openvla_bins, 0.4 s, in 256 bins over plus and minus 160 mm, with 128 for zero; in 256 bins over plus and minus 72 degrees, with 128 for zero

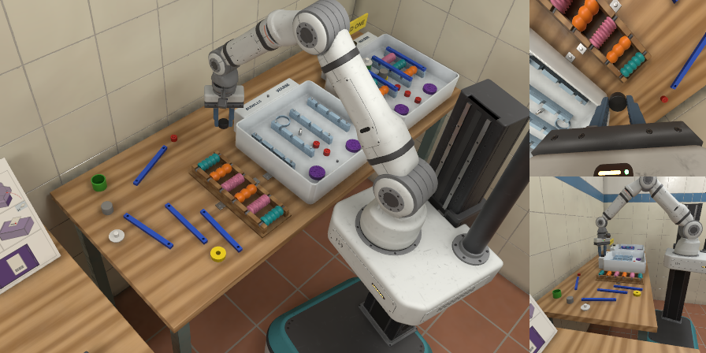R -122 -163 1605, -7 67 74, -99 1 -10, 31. Base. Camera 1255, 7 -66 -75

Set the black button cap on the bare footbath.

171 83 167 129 113 111 0 128 128 128
